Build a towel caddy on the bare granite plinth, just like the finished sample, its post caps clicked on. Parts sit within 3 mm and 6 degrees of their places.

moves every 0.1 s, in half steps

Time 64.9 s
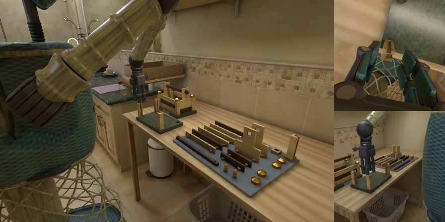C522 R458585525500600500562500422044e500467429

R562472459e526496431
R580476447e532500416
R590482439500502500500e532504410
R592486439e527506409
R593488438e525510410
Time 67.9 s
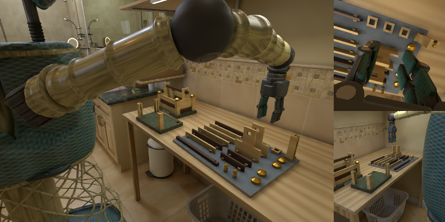C522 R606577425499600500555501417044e519498345

R587508444e518528522
R574512455e518528524
R558512466e516522522
R541516476e512518517
R520518489e509516508
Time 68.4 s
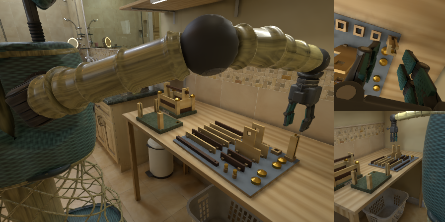C522 R625580413499600500555501417044e523505350

R504518499
R499510503
R499502503
hold
hold
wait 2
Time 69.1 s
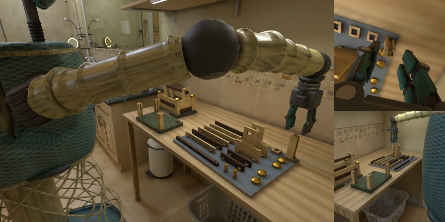C522 R625583413500600500555500417044e524507350

R499498503
hold
R499498503
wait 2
R498510501
R498522501
R500532500
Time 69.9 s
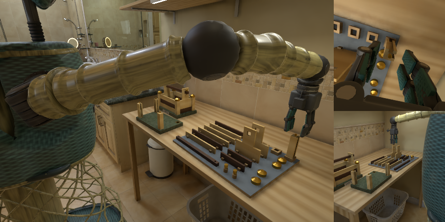C522 R625586413500600500555500417044e524508350

R500536500
R498536501
R499532503
R498526501
R500520500e504514499
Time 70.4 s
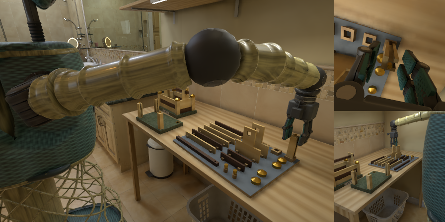C522 R625595413500600500555500417044e525511350

R500510500e504512499
hold
hold
hold
R498498501498500501460
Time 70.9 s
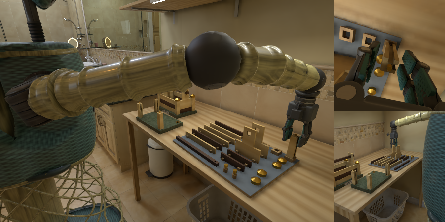C522 R625596413499600500555500417044e525512350

R498500501498500501460
R501500502500500500460
hold
R498496501
R498482501
